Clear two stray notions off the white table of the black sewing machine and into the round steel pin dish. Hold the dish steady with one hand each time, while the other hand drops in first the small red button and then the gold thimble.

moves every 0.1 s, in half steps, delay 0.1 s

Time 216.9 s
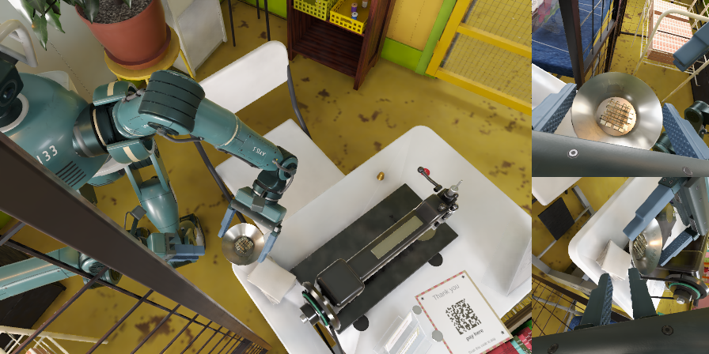C564 R450711308575564517562423514020e337668275 L471717311456559432416500555099e456620341

R539508514
R550512519
R549514514
R541518510
R533520509
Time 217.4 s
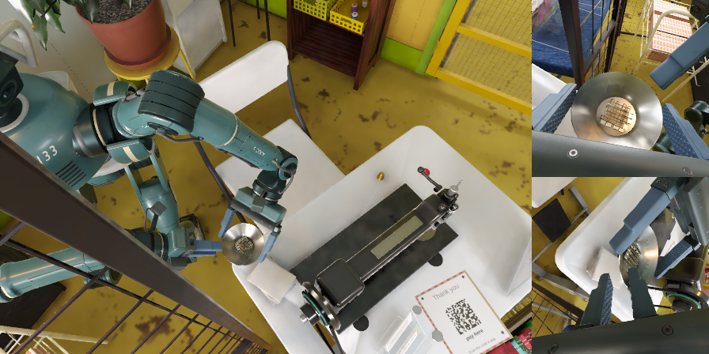C564 R462715311575564517562423514020e348672281 L471717311456559432416500555099e456620341

R522516507
R515512504
hold
hold
hold
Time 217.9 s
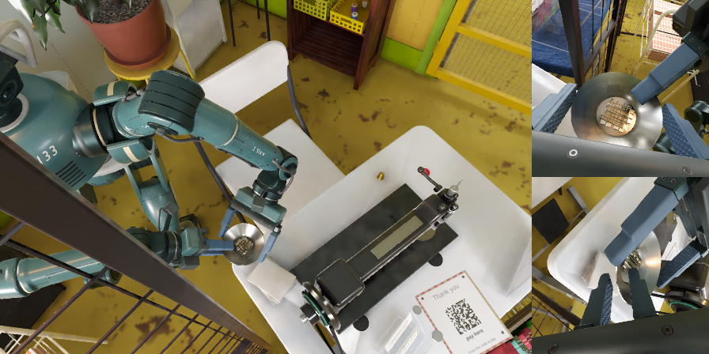C564 R465718312575564517562423514020e351674284 L471717311456559432416500555099e456620341

hold
hold
R500500500500500500480
hold
hold
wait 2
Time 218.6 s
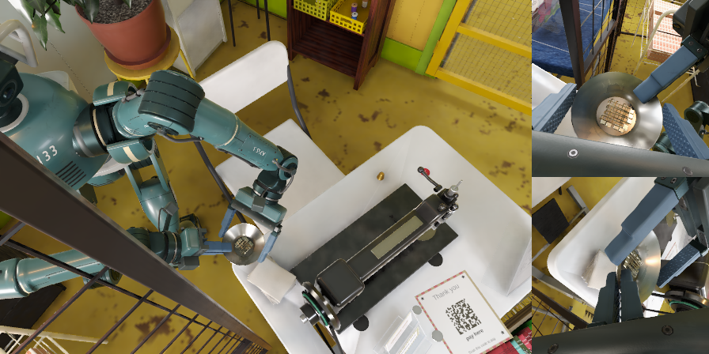C564 R465718312575563517562423514003e351674284 L471717311456558432416500554099e456620341

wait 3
L499500498502502499511
hold
L500500500
hold
L510490510500498500500
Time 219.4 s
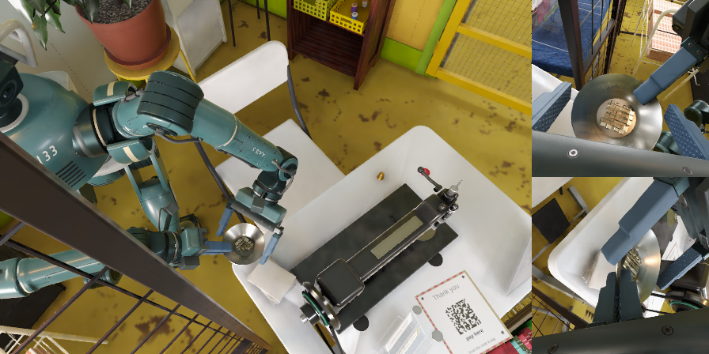C564 R465718312575564517562423514003e351674284 L471717311456559433416500555110e456620341

L528470527500494500500
L559474549503480500500
L592500572510456500500
L614528586513436501500
L623542592512432499500
